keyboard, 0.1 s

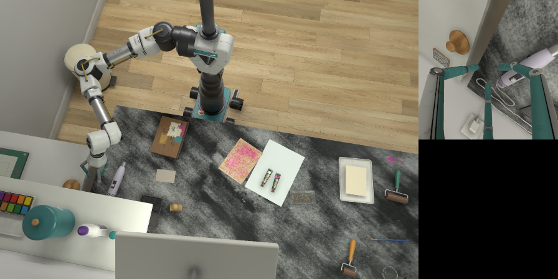R -564 1374 231, -31 87 -38, 95 24 -21, 48, tips 0 -31 199, 26 15 199, -26 15 199. Base. Camera 1484, -1 96 30, 100 1 0

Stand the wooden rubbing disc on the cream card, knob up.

B 4 -6 0.0
